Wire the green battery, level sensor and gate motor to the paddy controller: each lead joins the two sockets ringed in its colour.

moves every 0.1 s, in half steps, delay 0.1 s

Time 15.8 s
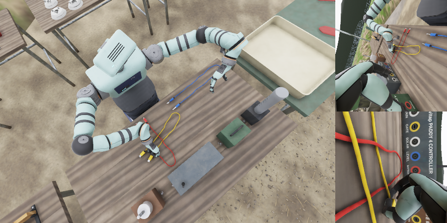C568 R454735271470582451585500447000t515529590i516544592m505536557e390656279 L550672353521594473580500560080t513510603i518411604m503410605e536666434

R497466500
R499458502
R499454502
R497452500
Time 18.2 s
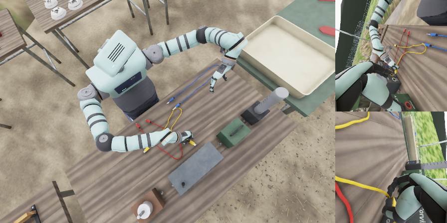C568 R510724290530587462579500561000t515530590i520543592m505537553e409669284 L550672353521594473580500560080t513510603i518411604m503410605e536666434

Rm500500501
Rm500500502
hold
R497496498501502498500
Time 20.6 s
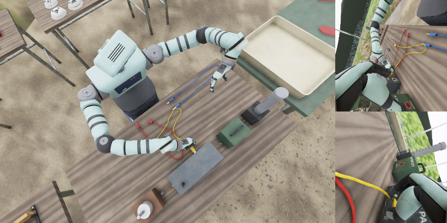C568 R512724282530591471587486548000t514530590i516544592m505537555e407673282 L550672353521594473580500560080t513510603i518411604m503410605e536666434

Rt501504498m500500501
hold
Rt501505498i501495497
R500498497i501494497m500500499
R503498492t501506497m500500498
R504496491t501507497i501493496
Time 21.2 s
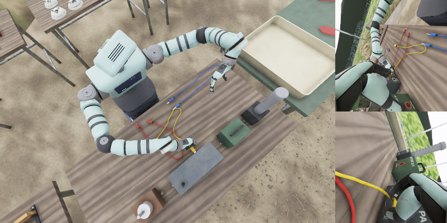C568 R512724282530591471587486548000t514529590i516544592m506537556e407674282 L550672353521594473580500560080t513510603i518411604m503410605e536666434

R502496490m500500498
R504498488t501507497
R505498486
R506498485
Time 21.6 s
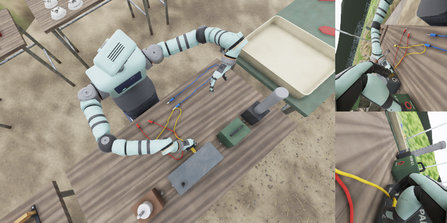C568 R513724280530591471587486548000t514530590i516544592m506537553e409675283 L549672353521594473580500560080t513510603i518411604m503410605e536666434

R506498485
R505496482
R507494480
R505494479
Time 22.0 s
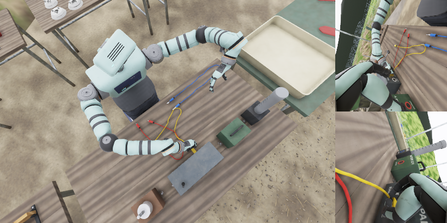C568 R514724280530591472586486549000t515529590i516543591m506537553e410677284 L549672354521594472580500560080t513510603i518411604m503410605e536666434

hold
R501494484
R498494489
R497494493
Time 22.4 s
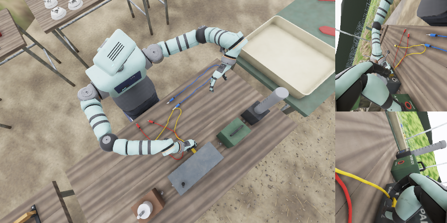C568 R514724280531591471586486548000t515528590i516543591m506537553e410677284 L550672353521594473580500560080t513510603i518411604m503410605e536666434

R495494497
R494494498
hold
hold
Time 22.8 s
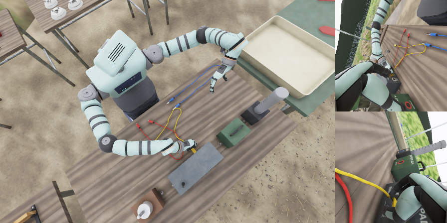C568 R514724280530591471587486548000t515529590i516543592m506537553e409676283 L550672353521594473580500560080t513510603i518411604m503410605e536666434

R496496499m500501500
Rt500504499i500499498m500500502
Rt500497501i499507499m500500505
Rt500492502i498513500m500499509
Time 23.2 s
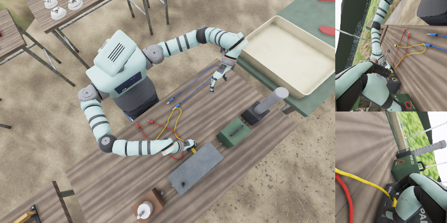C568 R514724280530591471587486548000t514529590i516544592m506538554e409676283 L550672353521594473580500560080t513510603i518411604m503410605e536666434

Rt500491502i499513500
R497496500t500493501i499512501
Rt500497499
Ri500501500
